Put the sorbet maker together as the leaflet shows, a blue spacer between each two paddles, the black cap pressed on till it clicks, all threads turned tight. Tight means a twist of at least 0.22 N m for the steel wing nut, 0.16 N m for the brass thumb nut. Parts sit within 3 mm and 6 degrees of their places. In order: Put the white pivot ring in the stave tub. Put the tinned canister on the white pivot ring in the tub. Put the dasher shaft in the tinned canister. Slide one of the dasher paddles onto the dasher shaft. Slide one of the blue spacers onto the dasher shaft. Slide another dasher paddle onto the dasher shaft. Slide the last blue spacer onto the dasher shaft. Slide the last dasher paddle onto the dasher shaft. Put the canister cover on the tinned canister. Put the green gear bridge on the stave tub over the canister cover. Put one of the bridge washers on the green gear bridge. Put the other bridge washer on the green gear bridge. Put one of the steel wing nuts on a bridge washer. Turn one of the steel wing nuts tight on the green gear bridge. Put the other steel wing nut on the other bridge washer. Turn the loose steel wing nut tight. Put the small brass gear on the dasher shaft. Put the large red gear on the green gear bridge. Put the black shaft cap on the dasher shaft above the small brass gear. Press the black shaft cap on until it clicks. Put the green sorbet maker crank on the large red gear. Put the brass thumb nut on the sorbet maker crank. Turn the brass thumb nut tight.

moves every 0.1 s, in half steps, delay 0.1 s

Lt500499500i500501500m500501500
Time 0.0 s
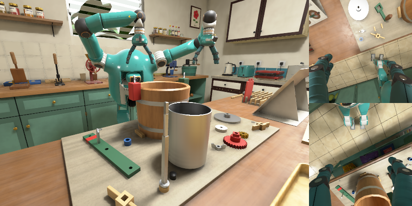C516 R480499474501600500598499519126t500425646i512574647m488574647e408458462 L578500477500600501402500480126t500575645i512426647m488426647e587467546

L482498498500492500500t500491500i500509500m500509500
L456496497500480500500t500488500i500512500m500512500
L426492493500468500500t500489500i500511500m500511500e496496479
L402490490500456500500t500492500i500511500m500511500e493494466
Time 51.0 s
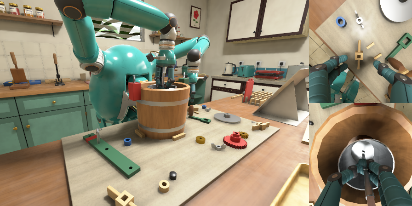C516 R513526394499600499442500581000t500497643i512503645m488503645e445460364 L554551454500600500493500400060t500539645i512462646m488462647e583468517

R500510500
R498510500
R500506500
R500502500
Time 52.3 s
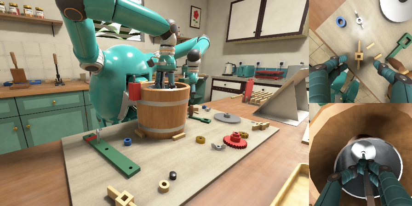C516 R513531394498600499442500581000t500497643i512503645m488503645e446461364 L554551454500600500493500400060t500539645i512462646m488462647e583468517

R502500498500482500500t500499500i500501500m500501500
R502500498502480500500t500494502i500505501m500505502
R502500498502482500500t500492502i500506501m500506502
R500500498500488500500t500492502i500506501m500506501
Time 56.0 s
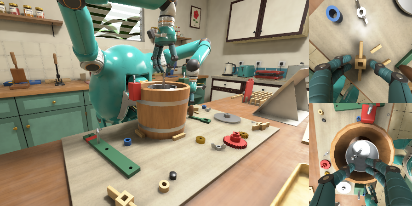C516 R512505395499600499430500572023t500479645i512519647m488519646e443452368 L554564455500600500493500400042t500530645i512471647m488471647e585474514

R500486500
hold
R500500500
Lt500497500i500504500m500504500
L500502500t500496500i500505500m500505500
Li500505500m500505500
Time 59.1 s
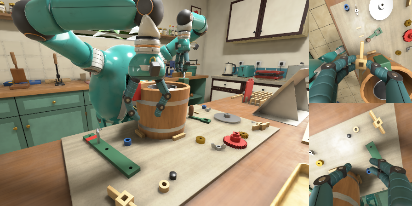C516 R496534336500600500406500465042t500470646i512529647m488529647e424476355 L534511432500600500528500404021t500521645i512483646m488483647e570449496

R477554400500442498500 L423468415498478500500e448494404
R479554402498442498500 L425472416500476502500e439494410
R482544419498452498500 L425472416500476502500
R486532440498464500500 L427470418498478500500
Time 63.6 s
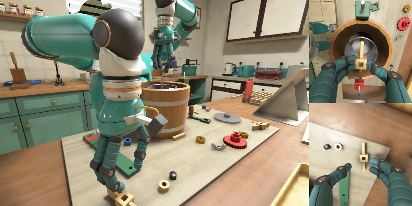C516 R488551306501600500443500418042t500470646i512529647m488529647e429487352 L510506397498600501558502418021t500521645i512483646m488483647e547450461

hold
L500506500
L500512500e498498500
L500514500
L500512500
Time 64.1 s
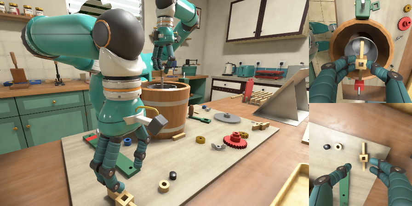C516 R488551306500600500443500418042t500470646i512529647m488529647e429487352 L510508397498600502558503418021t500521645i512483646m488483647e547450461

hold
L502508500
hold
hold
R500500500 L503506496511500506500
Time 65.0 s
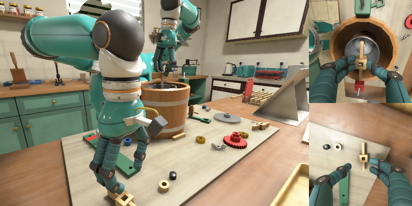C516 R488551306500600500443500418042t500470646i512529647m488529647e429487352 L511509396490599505557510418021t500520645i512482646m488483647e548453459

L496498509478498489500
L491500502486500481500
L492500498499500475500
L493500494513498478500
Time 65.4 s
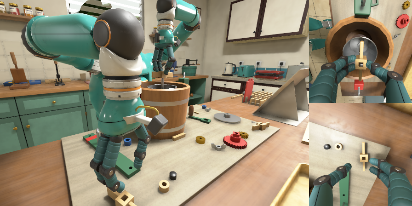C516 R488550306501600500443500418042t500470646i512529647m488529647e429487352 L510509397499600493557494418021t500520645i512482646m488483647e551449465

L495500493521498486500
L500502492525500499500
L504502493522500511500
L507500497512498521500
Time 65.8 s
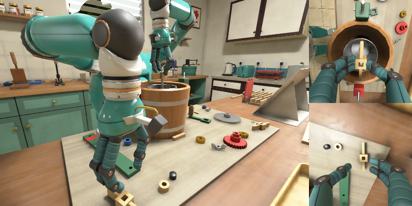C516 R488551306500600500443500418042t500470646i512529647m488529647e429487352 L510509396505600508558503418021t500520645i512482646m488483647e542449458

L508498502500498522500
L505498505488500510500
L499500506483502494500
L495500503487500491500
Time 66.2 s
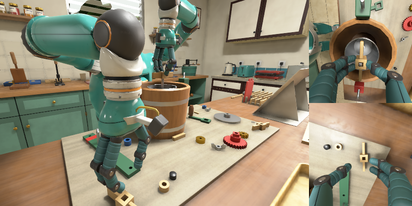C516 R489551306500600500443500418042t500470646i512529647m488529647e429487352 L511509397495600506558507419021t500520645i512482646m488483647e547452459

hold
hold
L502500500
hold
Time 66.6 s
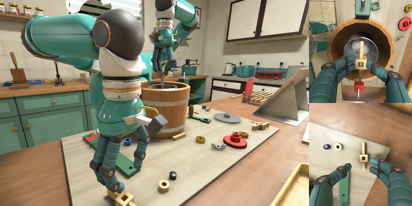C516 R488551306500600500443500418042t500470646i512529647m488529647e429487352 L510509397498600502558502418021t500520645i512482646m488483647e547450461

hold
L498504500
L498506498
L500504498
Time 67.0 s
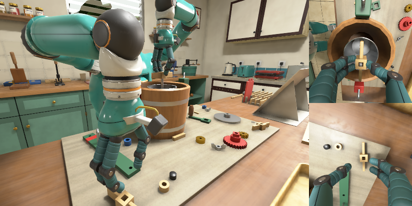C516 R488551306500600500443500418042t500470646i512529647m488529647e429487352 L510509397498600502558502418021t500520645i512482646m488483647e547450461

hold
hold
L500518500
L500534500
L500542500
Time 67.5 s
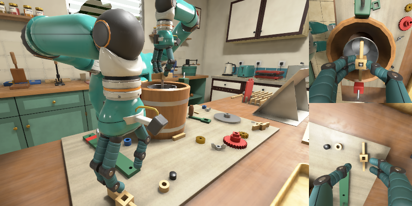C516 R488550306501600500443500418042t500470646i512529647m488529647e429487352 L510511397498600502558502418021t500520645i512482646m488483647e547451460

L498540500e503508496
L498530500
L498518500
L500514500
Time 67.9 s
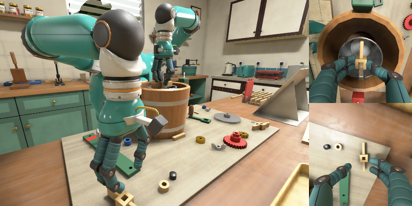C516 R488551306500600500443500418042t500470646i512529647m488529647e429488352 L510519396498600502558502418021t500520645i512482646m488483647e548453459

L502512500
L500508500
hold
hold
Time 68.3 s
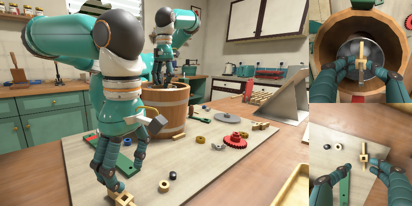C516 R488551306500600500443500418042t500470646i512529647m488529647e429487352 L510522396498600502558502418021t500520645i512482646m488483647e549454459

hold
L500504500500516500500
L500508500500528502500
L500512500500522502500
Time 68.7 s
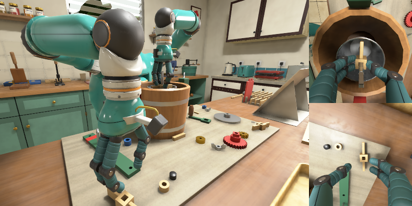C516 R488551306501600500443500418042t500470646i512529647m488529647e429487352 L510522396498600502551502414021t500520645i512482646m488483647e549455459

L500510500500504500500
L498510500500472498500
L498510500500448498500
L500510500500460500500
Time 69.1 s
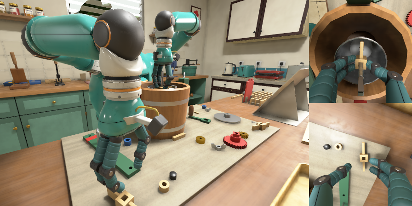C516 R488551306500600500443500418042t500470646i512529647m488529647e429487352 L510525396498600502558502419021t500520645i512482646m488482647e549456458

L500512500
L502516500500512500500
L500518500500526500500
L500512500500520500500
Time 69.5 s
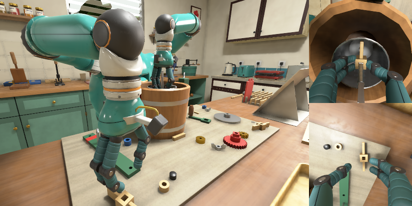C516 R488551306500600500443500418042t500470646i512529647m488529647e429487352 L510528396498600502562502422021t500520645i512482646m488482647e549456458

hold
hold
Lt500491497i500507498m500508497
L500498500t500497499i500502499m500503499
Lt500501500i500499500m500499500
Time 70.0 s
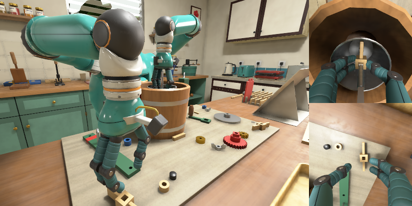C516 R488551306500600500443500418042t500470646i512529647m488529647e429487352 L510529396498600502558503418021t500521645i512482647m488482647e550457457

L500496500t500502500i500498500m500498500
L500496500t500503500i500497500m500497500
L500492500t500504500i500496500m500496500
L500468500t500508500i500491500m500491500
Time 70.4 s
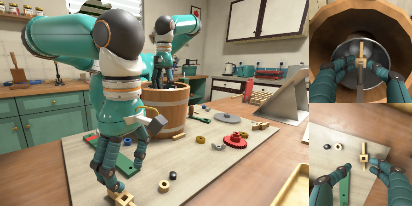C516 R488551306500600500443500418042t500470646i512529647m488529647e429487352 L510528396498600502558502418027t500524645i512479647m488480647e550457457

L500438498t500505500
L500408498t500503500
L500392500e478458518
L500396500e474460515
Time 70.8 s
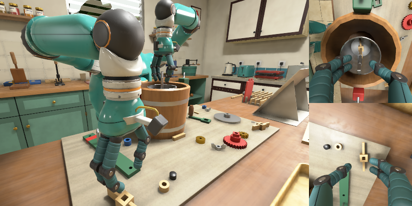C516 R488551306500600500443500418042t500470646i512529647m488529647e429487352 L510513396498600502558502418041t500529645i512471647m488472647e548453459

L502412502
L510446510500498500500
L526476524500492500500
L550502547500482498500
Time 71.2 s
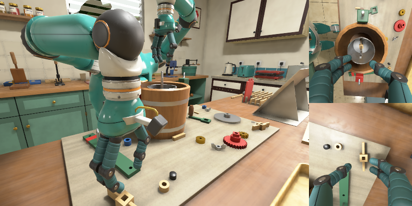C516 R488551306501600500443500418042t500470646i512529647m488529647e429487352 L511497398498600501559502419041t500529645i512471647m488471647e545446463

L570516569500474498500
L582526580500470500500e578508581
L583528582500468500500e577520583
L583530582502468498500e568520587
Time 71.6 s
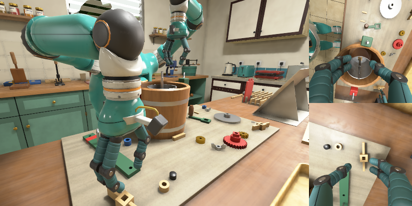C516 R488551306500600500443500418042t500470646i512529647m488529647e429487352 L526501413498600501573502432041t500529645i512471647m488471647e557445477

L583530582502468498500e555514591
L584530580500470498500
L583530582500470498500
L583532582502468498500
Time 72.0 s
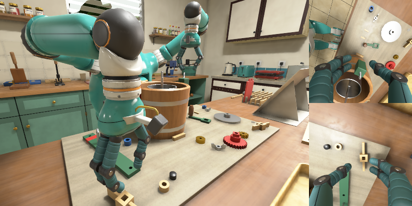C516 R488551306501600500443500418042t500470646i512529647m488529647e429487352 L545507431499600500587501451041t500529645i512471647m488471647e571449497

L584530580502468498500
L584530580500468498500e519532598
L583532582500470500500e511534598
L580540579500470500500
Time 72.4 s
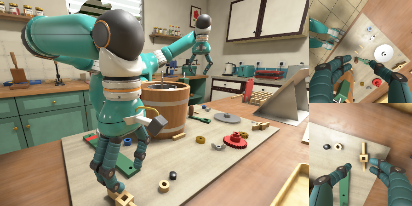C516 R488551306501600500443500418042t500470646i512529647m488529647e429487352 L563514448500600500596500473041t500529645i512471647m488471647e577456518

L577552575500470498500
L565572562500470498500
L551590549500472498500
L532606531500478498500
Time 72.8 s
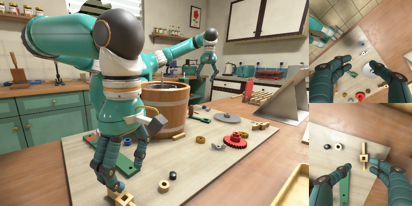C516 R488550306501600500443500418042t500470646i512529647m488529647e429487352 L578528463500600500600500496041t500529645i512471647m488471647e579466536

L517612518500484500500e507524506
L507600507500488500500e508514491
L502580500500490500500
L500546500
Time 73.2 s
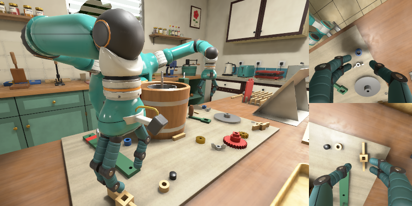C516 R488551306500600500443500418042t500470646i512529647m488529647e429487352 L581550467500600501600500507041t500529645i512471647m488471647e580472539

hold
hold
hold
hold
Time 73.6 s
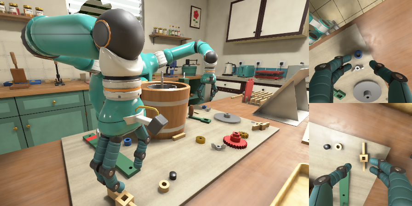C516 R488551306501600500443500418042t500470646i512529647m488529647e429487352 L581554467500600500600500509041t500529645i512471647m488471647e581473538

L496522501
L491544504
L491554504
L493550503
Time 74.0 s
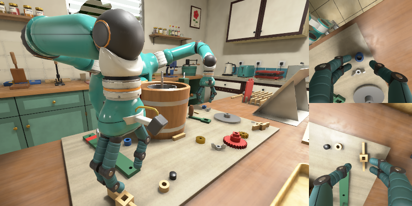C516 R488551306500600500443500418042t500470646i512529647m488529647e429487352 L580560467500600501600500509041t500529645i512471647m488471647e582474537

L496540501
L500528500
L500516500
hold
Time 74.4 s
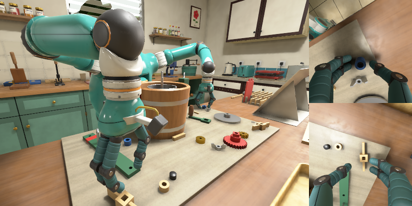C516 R488551306500600500443500418042t500470646i512529647m488529647e429487352 L580567468500600501600500509041t500529645i512471647m488471647e583476534

Lt500501500
Lm500499500
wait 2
L502498500t500496500i500504500m500504500
L502494498
L500494498t500496500i500505500m500505500
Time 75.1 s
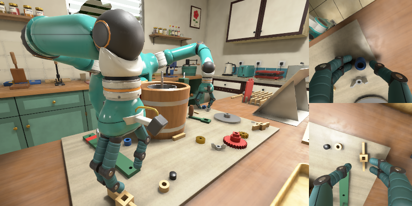C516 R488551306500600500443500418042t500470646i512529647m488529647e429488352 L580567468500600501600500509038t500528645i512473646m488473646e583476534

Lt500496500i500504500m500505500
L500498500t500496500i500504500m500504500
Lt500496500i500504500m500504500
Lt500496500i500504500m500504500
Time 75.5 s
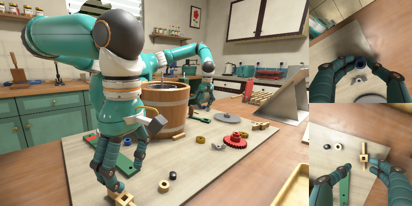C516 R488551306500600500443500418042t500470646i512529647m488529647e429487352 L580566467500600500600500509028t500523645i512478646m488479646e583476534

Lt500496500i500504500m500504500
Lt500496500i500504500m500504500
Lt500496500i500504500m500504500
Lt500501500i500505500m500505500
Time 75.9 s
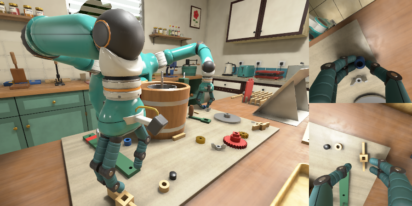C516 R488551306501600500443500418042t500470646i512529647m488529647e429487352 L580566467500600500600500509020t500519645i512482646m488483647e583476534

Lt500498499i500502499m500502499
Lt500492497i500505498m500505498
Lt500486495i500507497m500507497
Li500508497m500508497
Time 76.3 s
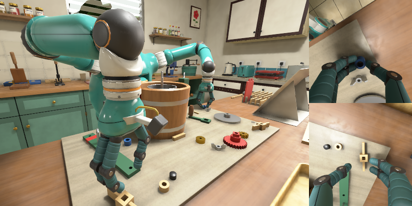C516 R488551306500600500443500418042t500470646i512529647m488529647e429487352 L580566467500600500600500509018t500519645i512484646m488484646e583476534

Lt500488496i500509497m500509497
Li500510497
hold
hold
L500466500
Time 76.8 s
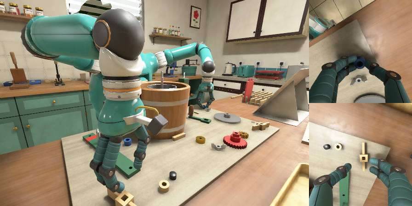C516 R488551306500600500443500418042t500470646i512529647m488529647e429487352 L580566467500600500600500509016t500517645i512483646m488484646e583476534

L500428500500502500500
L498400500e483474525
L495390497500504500500
L487388485
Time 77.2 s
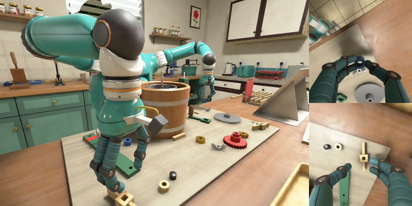C516 R488551306500600500443500418042t500470646i512529647m488529647e429488352 L579553467500600500600500508016t500517645i512484646m488485646e581473538

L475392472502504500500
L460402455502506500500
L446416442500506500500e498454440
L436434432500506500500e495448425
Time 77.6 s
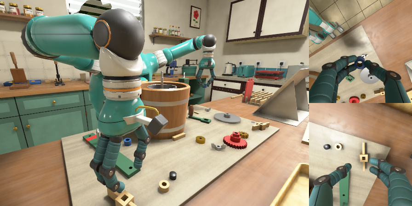C516 R488551306500600500443500418042t500470646i512529647m488529647e429488352 L574530462500600500600500504015t500517645i512484646m488485646e579467536

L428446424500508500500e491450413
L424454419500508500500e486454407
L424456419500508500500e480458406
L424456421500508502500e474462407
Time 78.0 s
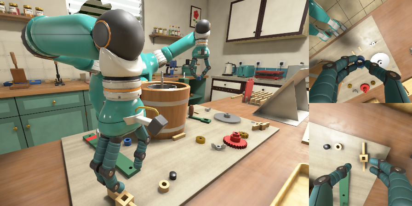C516 R488551306500600500443500418042t500470646i512529647m488529647e429488352 L559517446501600500600499499015t500517645i512485646m488485646e577456518

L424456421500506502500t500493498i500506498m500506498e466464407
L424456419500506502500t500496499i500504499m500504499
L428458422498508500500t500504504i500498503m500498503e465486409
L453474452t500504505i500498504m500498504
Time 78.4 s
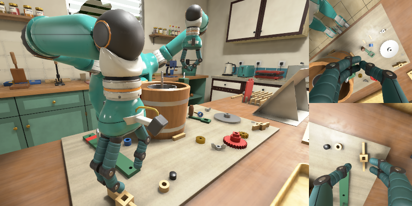C516 R488551306500600500443500418042t500470646i512529647m488529647e429488352 L543507429500600501600500494000t500505641i512494643m488494643e570448497

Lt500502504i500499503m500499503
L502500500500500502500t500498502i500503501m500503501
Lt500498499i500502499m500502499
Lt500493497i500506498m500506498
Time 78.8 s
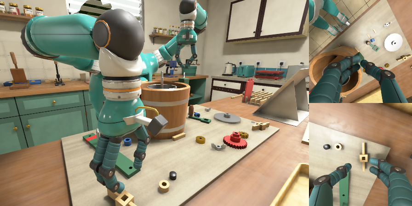C516 R488551306500600500443500418042t500470646i512529647m488529647e429487352 L537504422501600500600499492000t500508646i512492647m488492647e567448490

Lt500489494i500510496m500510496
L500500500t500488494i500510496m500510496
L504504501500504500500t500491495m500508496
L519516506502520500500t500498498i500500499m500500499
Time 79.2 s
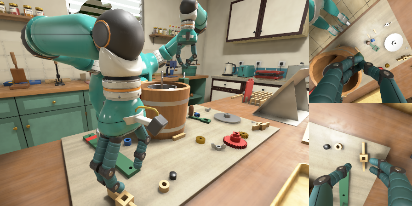C516 R488551306500600500443500418042t500470646i512529647m488529647e429487352 L537504422500600500600500491000t500504644i512497645m488497645e567448490

L536532513502538500500t500510501i500490501m500490501
L553546519502556502500t500517502i500483501m500486501
L563558523504568503500t500516502m500485501
L563572523504572503500
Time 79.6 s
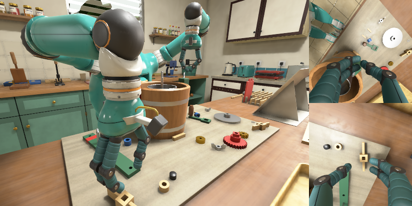C516 R488551306501600500443500418042t500470646i512529647m488529647e429487352 L544510425500600502594501466005t500512644i512489646m488490646e572453493

L557584520504572503500
L546596515501564504500e528550514
L534606511501556504500i500499500e523548507
L519612508502546502500
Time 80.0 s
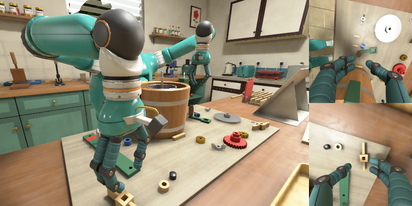C516 R488551306501600500443500418042t500470646i512529647m488529647e429487352 L556528429498600505565505424024t500521645i512480646m488480646e580465497

L509608504502536502500
L504590501500526502500
L500568500500518502500
L498536500500510500500
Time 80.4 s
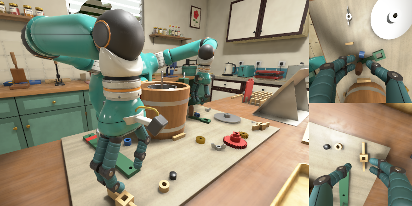C516 R488551306500600500443500418042t500470646i512529647m488529647e429487352 L559551430497600507541507409025t500521645i512480647m488480646e584476495

L500512500
hold
hold
hold
L498518500
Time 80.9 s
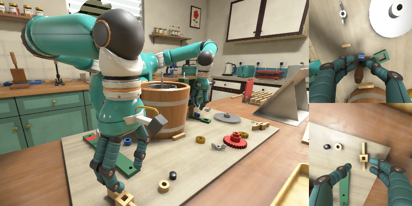C516 R488551306501600500443500418042t500470646i512529647m488529647e429487352 L559555430497600507537507407025t500521645i512480647m488480646e584479494

L496538497500502500500
L498542498e500514490
L500532500
L498524500
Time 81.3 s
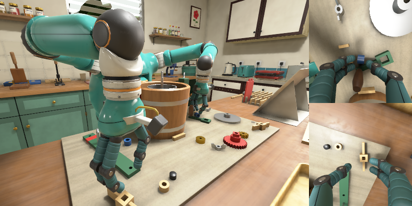C516 R488551306500600500443500418042t500470646i512529647m488529647e429487352 L559562430497600507536508407025t500521645i512480647m488480646e584481492

L500522502
L500512500
hold
hold
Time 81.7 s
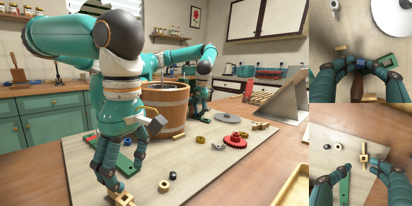C516 R488551306500600500443500418042t500470646i512529647m488529647e429487352 L559566430498600507536508407025t500521645i512480647m488480646e585483492

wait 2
Lt500495500i500505500m500504500
hold
Lt500495500i500505500m500504500
Lt500495500i500505500m500504500
